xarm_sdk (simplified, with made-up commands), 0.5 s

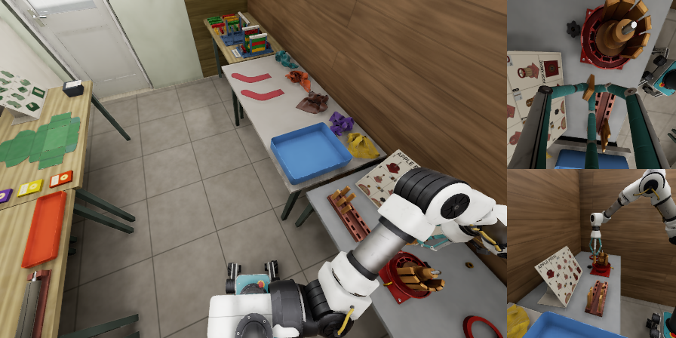R 242 -727 225, 0 0 -100, -1 100 0, 6, tips 0 -14 199, 5 4 198, -5 4 197. Base. Camera 116 -13 1048, 52 -1 -85, -3 -100 -1
arm.set_servo_cartesian([242.1, -726.7, 224.5, 179.8, 0.2, -179.7])
arm.set_gripper_position(27)
arm.move_thumb(0.0, -14.4, 199.2)
arm.move_index(5.0, 4.1, 197.5)
arm.move_middle(-5.4, 4.1, 197.4)
base.move(0.0, 0.0, 0.0)

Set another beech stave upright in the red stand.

arm.set_servo_cartesian([125.4, -784.1, 208.2, 179.8, -0.1, -189.2])
arm.set_gripper_position(23)
arm.move_thumb(0.0, 6.6, 191.2)
arm.move_index(0.8, -10.8, 192.7)
arm.move_middle(-1.4, -9.9, 193.4)
